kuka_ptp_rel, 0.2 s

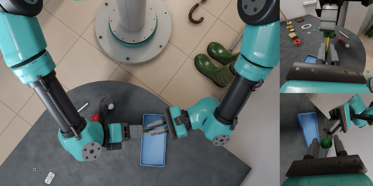R joints -10 51 77 45 54 -23, 696 3 960, 1 83 -56, -10 56 82, 42. L joints 3 52 85 78 62 28, 690 62 936, 24 -96 -15, -94 -19 -27, 11. Camera 651 25 1759, -10 0 -100, 4 100 0

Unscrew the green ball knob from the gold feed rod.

R: PTP_REL {A1 0.02, A2 0.00, A3 -0.01, A4 0.10, A5 0.05, A6 22.38}
L: GRIP(0.0)
